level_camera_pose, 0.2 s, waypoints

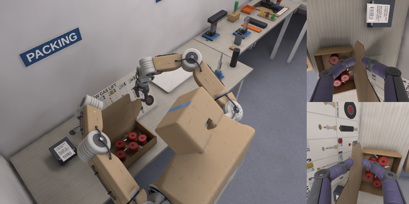R -111 1006 940, -17 97 17, 68 24 -69, 15, tips 0 -17 145, 0 15 145. L -364 1007 692, -17 97 17, -68 -24 69, 11, tips 0 16 144, 0 -12 144. Base. Camera 1276, -3 74 67, 100 4 0
R472751485483597517568524431015t500500500i500500500 L409752423483597517432476569011t500500500i500500500 B500500500

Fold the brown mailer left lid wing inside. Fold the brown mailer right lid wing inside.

R470752487483597518568525431022t500497501i500503501 L407752426482597517432475569022t500504502i500493503
